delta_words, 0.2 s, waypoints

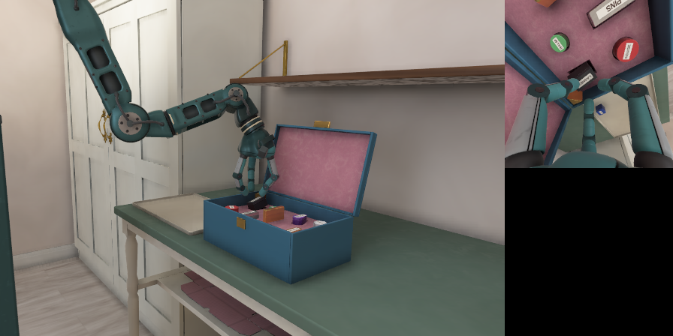R 7 229 1007, -6 100 7, -93 -8 35, 34, tips 0 -26 152, 22 13 151, -22 12 152. Base. Camera 349, 0 17 99, 100 -2 0

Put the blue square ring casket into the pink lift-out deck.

R left 16 up 15 away 33 tipnear 1 cw 7 open 1t500500499i500500501m500500500 B500500500
